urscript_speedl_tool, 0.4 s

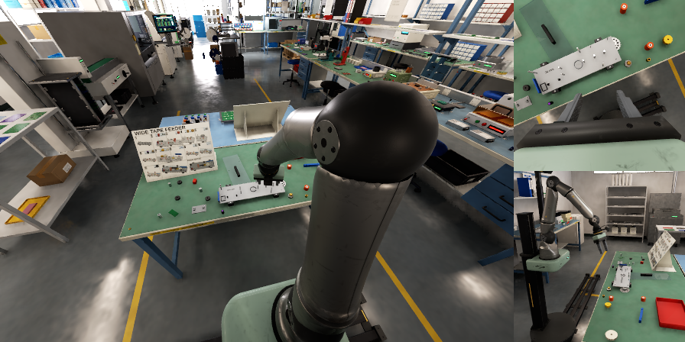R 49 540 490, 4 93 36, 99 -1 -11, 64. Base. Camera 1566, 0 70 72, 100 0 0

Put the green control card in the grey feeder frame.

speedl(in_tool([-0.052, -0.228, 0.029, -0.09, 0.24, 0.18]), a=5)
rq_move(107)
set_base([0.000, 0.000, 0.000])
